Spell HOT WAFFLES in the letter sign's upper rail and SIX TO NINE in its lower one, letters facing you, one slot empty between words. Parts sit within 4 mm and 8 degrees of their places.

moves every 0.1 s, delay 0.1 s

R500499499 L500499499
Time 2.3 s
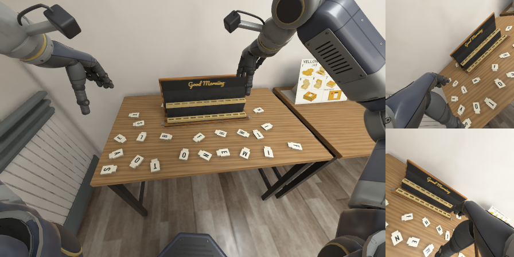C547 R541557356500600500505500600096t515488623i521606624m504606625r487607622l472604602e599545296 L437553331500600500495500400096t515512623i521394624m504394625r487393622l472396602e383556286

Re497505504
Re495514508
Re493518510
L501500499
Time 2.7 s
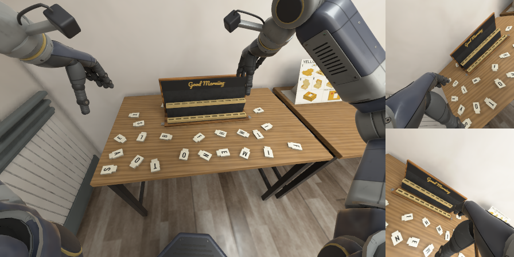C547 R541557356500600500505500600096t515488623i521606624m504606625r487607622l472604602e597549299 L437552331500600500495500400096t515512623i521394624m504394625r487393622l472396602e383556286

R501500498
hold
hold
hold
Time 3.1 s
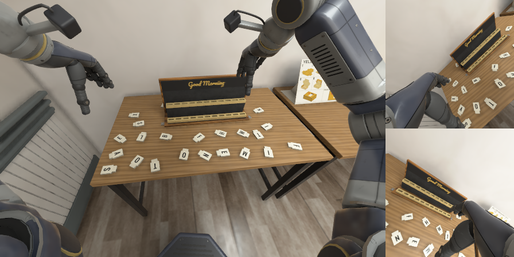C547 R541557356500600500505500600096t515488623i521606624m504606625r487607622l472604602e597550299 L437553331500600500495500400096t515512623i521394624m504394625r487393622l472396602e383556286

hold
B504503502
B513509509
B525518517
B535526523
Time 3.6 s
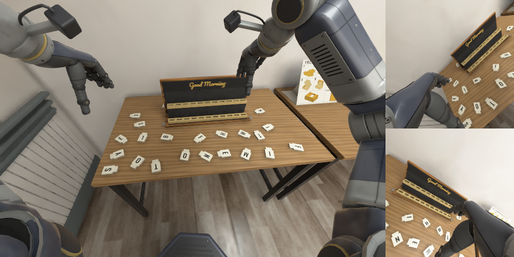C546 R541557357500600500505500600096t515488623i521606624m504606625r487607622l472604602e593550304 L437552331499600501495501400096t515512623i521394624m504394625r487393622l472396602e380556289

B541531528
B544533530
L499499497 B543532529
B538528526
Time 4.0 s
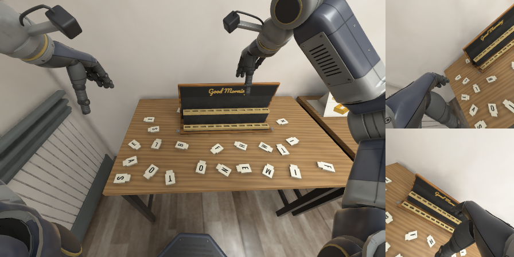C547 R541557356500600499505501600096t515488623i521606624m504606625r487607622l472604602e595550302 L437553331500600500495500400096t515512623i521394624m504394625r487393622l472396602e381556286

B529521520
B519513513
hold
hold
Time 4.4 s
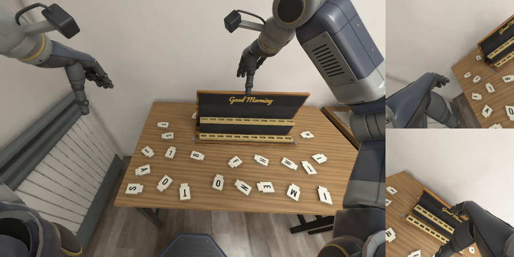C547 R541557355500600500505500600096t515488623i521606624m504606625r487607622l472604602e599550297 L437553330500600500495500400096t515512623i521394624m504394625r487393622l472396602e385555284

hold
hold
hold
hold
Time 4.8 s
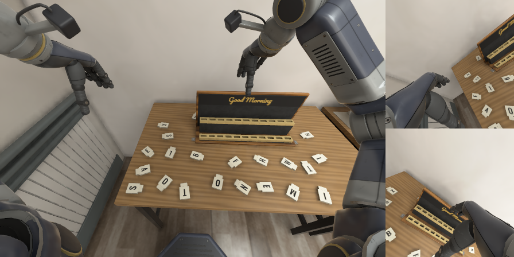C546 R541557356500600500505500600096t515488623i521606624m504606625r487607622l472604602e596550300 L437552331500600500495500400096t515512623i521394624m504394625r487393622l472396602e383556286

hold
hold
hold
hold
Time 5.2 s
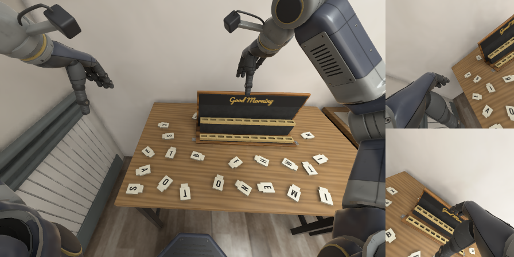C547 R541557356500600500505500600096t515488623i521606624m504606625r487607622l472604602e597550299 L437553331500600500495500400096t515512623i521394624m504394625r487393622l472396602e383556285

hold
Li499500500m500508500r500502501
Li497500500m500530494r500525500l501510505
Li495500500m501552474r501555484l504540505
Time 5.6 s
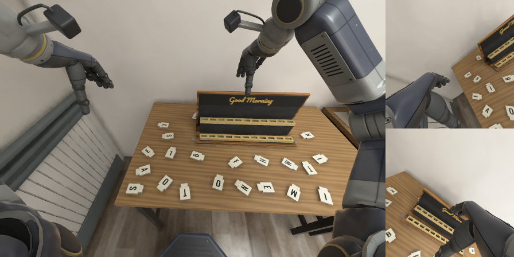C547 R541557356500600500505500600096t515488623i521606624m504606625r487607622l472604602e597550299 L437553331500600500495500400096t515512623i520394624m504400625r487396622l472396602e383556285

Lm502549454r502558458l507561483
Li497500500m502527459r502535448l506549456
Lm501508477r501510464l503521458
Ll500503478
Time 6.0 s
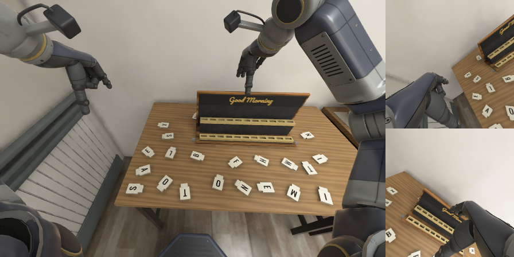C547 R541557356500600500505500600096t515488623i521606624m504606625r487607622l472604602e597550299 L437553331500600500495500400072t515512623i515395624m506455578r490460574l479462575e383556286

Ll500499492
hold
Rr500498500 Ll501499497
Ri501500500m501500500r500475500l501490505
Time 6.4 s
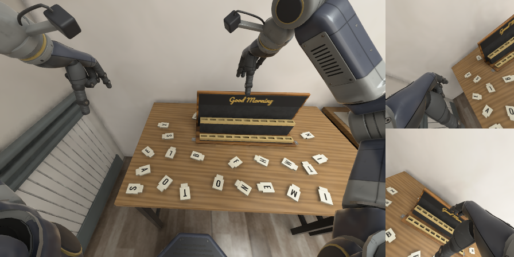C547 R541557356500600500505500600096t515488623i521606624m504606625r487607622l472604602e597550299 L437553331500600500495500400072t515512623i515395624m506456575r490460567l479461561e383556286

Ri502500500m502500500r501445484l504460505 Ll500500499
Ri502500500r502442458l507438483
Rr502465448l506451456
Rr501489468l503479458
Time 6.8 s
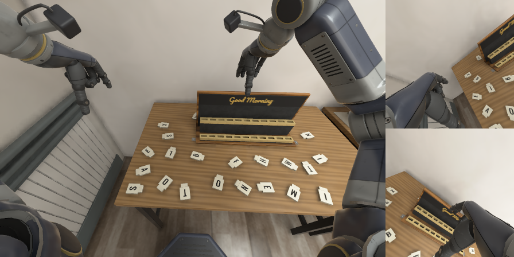C547 R541557356500600500505500600096t515488623i523605624m506606625r489543591l478547596e597550299 L437553331500600500495500400072t515512623i515395624m506456575r490460567l478461560e383556286

Rl500499479
Rr501500498l500500494
Rt500505501i500492501m500495500r500501496l500501495 L501500499t500495501i500509501
R501501498501500500500t500512501i500485501m500488500r500501496e502498498 L502504498500498500500t500488501i500516501e498499497
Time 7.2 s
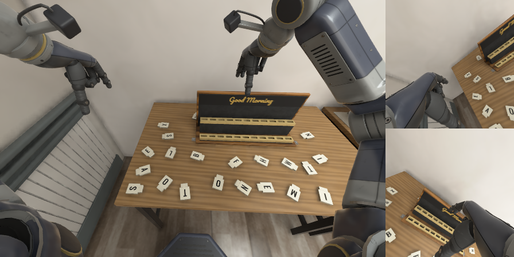C547 R541557356500600500505500600096t515488623i523605624m506606625r490540570l479538563e597550299 L437553331500600500495500400071t515512623i515395624m506456575r490460567l478461560e383556286

R501502498502500500500t500513501i500487500m500488500e505497495 L504509496500496500500t500487501i500515501e495498493
R502504497503500500500t500513500i501489500m500488500e508499493 L508517494501494500500t500487500i500512500e492495486
R503507496504500500500t500512500i501488500m500488500e510502492 L511526493501491499500t500489500i500506500e491490480
R505512495505500500500t500513500i500487500m500488500e512509491 L514536491500487499500t500495500i500503500e493491485
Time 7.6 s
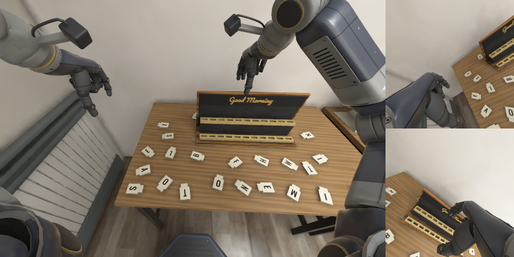C547 R541559356500600503505497600069t515504624i524587625m506590625r490540566l478540559e600549296 L440559329500600501502501400045t515496624i515415625m506456575r490460567l478461560e380553279

R506516494507500500500t500512500i500495500m501488500 L518545489500484499500t500499500i500501500e498492494
R508521493508500500500t500504500i500495500m501495500 L521553488501481498500t500493500i500509500m500500499r500500498l501500499e504494505
R510526492508500500500t500502500i500497500m500495500 L522558487501480498500t500497500i500501500m500500499r500500499l501500500e511502521
R511530491507500500500t500499500i500499500m500499500 L522560486501479498500t500491500i500507500m500500499r500500499l500500499e517503532
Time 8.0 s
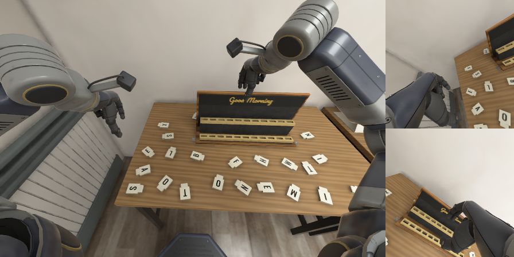C547 R544567354501599514505486599047t515516624i524577625m507578625r490540566l478540559e607558291 L447581325502600501528501404035t515489624i515421625m506456574r490460566l479461559e382551282

R511534490507500500500t500512498i499495499m500493498r500500498l501500499 L523561486501479498500t500501500i500496500m500500501r500500501l500500501e526496539
R512537489506500500500t500503500i500499500m500499500r501500500l500499500 L523562486501479499500i500496500m500500501e537488546
R514540488505500499500t500510498i500495499m500495499r500500499l500500499e513542475 L522562487500479499500t500504500e549482548
R516543488505500499500t500496501i500502501m500502501r500500501l500500501e511546469 L520561487500480499500e553500546
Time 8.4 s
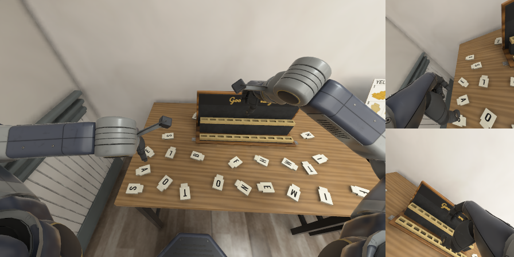C547 R550583350501597524505476597037t515522624i523573625m506574625r490540565l479539559e614574281 L458609319503600503556501417036t515488624i515418625m506456574r490460566l478461560e398547301

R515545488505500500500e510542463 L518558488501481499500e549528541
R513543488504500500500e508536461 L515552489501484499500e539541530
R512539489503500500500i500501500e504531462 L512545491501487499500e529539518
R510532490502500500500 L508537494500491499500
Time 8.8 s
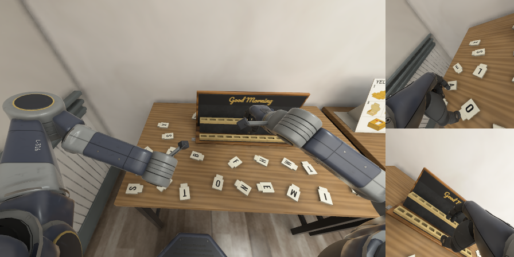C547 R556602345501595531505469595041t515519625i523575626m507575625r490540566l479539560e617590263 L465634315504600505576501435038t515489624i515417625m506456575r490460566l478461560e416562315

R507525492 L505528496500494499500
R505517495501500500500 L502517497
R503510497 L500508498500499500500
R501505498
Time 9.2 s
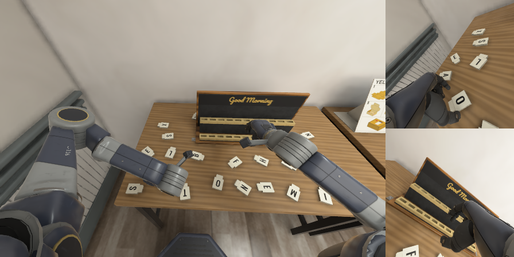C547 R559613343501595533505467594042t515518625i523575626m507575625r490540566l479539560e617597254 L467644313504600506581500441038t515489624i515417625m506456575r490460566l478461560e419569316

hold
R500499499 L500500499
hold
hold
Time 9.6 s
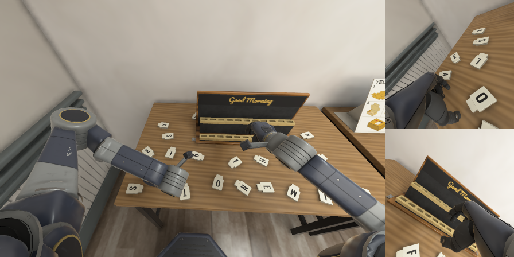C547 R559613343501595532505468594042t515518625i523575626m507575625r490540566l479539560e617597254 L467645313504600506581500441038t515489624i515417625m506456575r490460566l478461560e420569316

hold
L512497507500499500500e511496505
L525496515500498500500
L533497520500497500500
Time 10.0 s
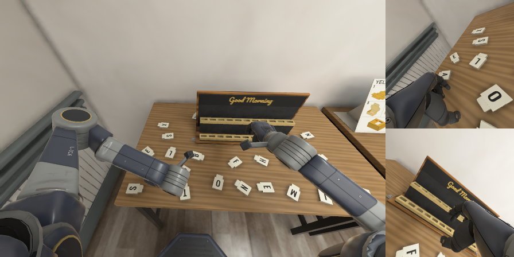C547 R559613343501595532505468594042t515518625i523575626m507575625r490540566l479539560e617597254 L471644316504600506582500442038t515489624i515417625m506456575r490460566l478461560e425569318

L533499520500497500500
L521501512
L507503504
L500502500
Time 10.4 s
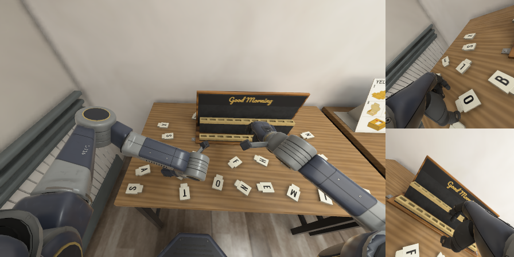C547 R559613343501595532505468594042t515518625i523575626m507575625r490540566l479539560e616597254 L482644323503600505583500445038t515489624i515417625m506456575r490460566l478461560e433571319

hold
hold
hold
hold
hold
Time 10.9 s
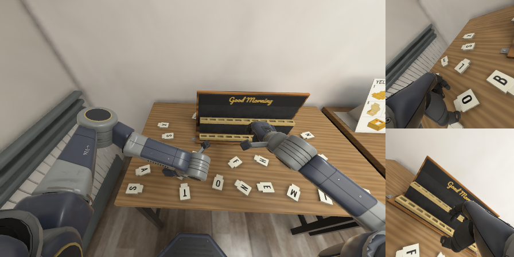C547 R559613343501595532505468594042t515518625i523575626m507575625r490540566l479539560e616597254 L483645323504600506583500445038t515489624i515417625m506456575r490460566l478461560e433572320

hold
L498499498
hold
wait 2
L504498502
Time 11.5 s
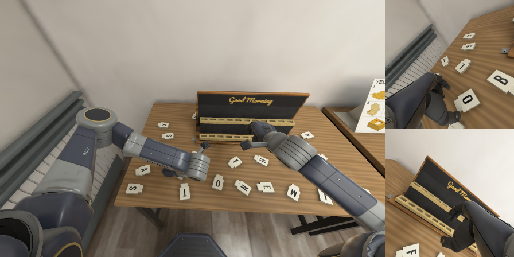C547 R559613343501595532505468594042t515518625i523575626m507575625r490540566l479539560e616597254 L482645322504600506583500445038t515489624i515417625m506456575r490460566l478461560e432571320

L508496505500501500500e507495502
L510497506e510496502
L510499506500502500500e508497502
L507501503
